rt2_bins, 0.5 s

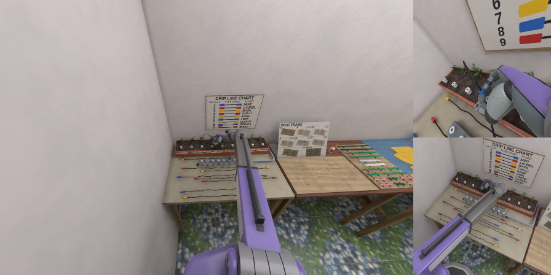R 832 -79 135, -16 81 -56, 98 9 -15, 0, tips 17 38 104, 19 60 103, 7 33 70, -8 29 63, -17 31 56. Base. Camera 40 151 893, 74 -17 -65, -23 -97 0

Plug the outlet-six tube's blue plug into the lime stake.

0 130 131 118 129 128 128 255 127 123 132 126 133 133 128 128 128 128 128 128 128 128 127 128 128 128
